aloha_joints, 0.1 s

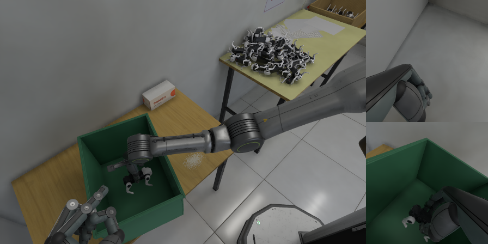R joints 55 1 44 -9 -82 73, 834 -153 155, -5 31 -95, 54 -79 -29, 26, tips 19 35 148, 28 79 149, 8 78 149, -12 51 67, -26 50 61. L joints 45 15 83 93 -50 2, 773 53 551, -2 -98 -19, -82 13 -56, 0, tips 25 -53 95, 21 -56 148, 7 -51 89, -12 -48 79, -27 -46 71. Torso joints 848. Camera 604 176 936, 6 -62 -79, -100 -7 -2
[0.778, 0.269, 1.440, 1.619, -0.873, 0.030, 0.00, 0.025, -0.053, 0.095, 0.021, -0.056, 0.148, 0.007, -0.051, 0.089, -0.012, -0.048, 0.079, -0.027, -0.046, 0.071, 0.958, 0.024, 0.759, -0.160, -1.433, 1.276, 0.23, 0.019, 0.035, 0.148, 0.028, 0.079, 0.149, 0.008, 0.078, 0.149, -0.012, 0.051, 0.067, -0.026, 0.050, 0.061, 0.848]

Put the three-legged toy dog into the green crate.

[0.778, 0.269, 1.440, 1.620, -0.873, 0.029, 0.00, 0.025, -0.053, 0.096, 0.021, -0.057, 0.148, 0.007, -0.052, 0.089, -0.012, -0.048, 0.079, -0.026, -0.046, 0.072, 0.978, -0.033, 0.584, -0.383, -1.314, 1.309, 0.10, 0.023, 0.069, 0.135, 0.025, 0.059, 0.143, 0.007, 0.058, 0.140, -0.013, 0.052, 0.066, -0.025, 0.049, 0.061, 0.848]
